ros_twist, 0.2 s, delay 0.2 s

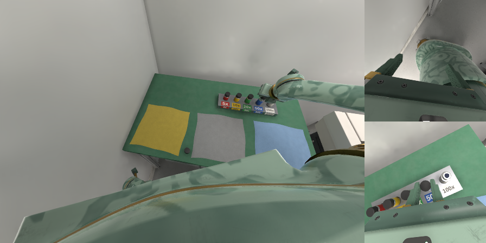R 430 -530 866, 45 -36 -81, -62 -78 0, 26. L 178 182 560, 0 1 -100, 0 -100 -1, 110. Base. Camera 130 -16 1352, 46 -12 -88, -24 -97 0

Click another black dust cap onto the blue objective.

right_twist: {linear: {x: 0.001, y: 0.000, z: -0.014}, angular: {x: 0.00, y: 0.00, z: 0.00}}
right_gripper: {position: 0.000}
left_twist: {linear: {x: 0.000, y: 0.000, z: 0.000}, angular: {x: 0.00, y: 0.00, z: 0.00}}
left_gripper: {position: 0.110}
cmd_vel: {linear: {x: 0.000, y: 0.000}, angular: {z: 0.00}}
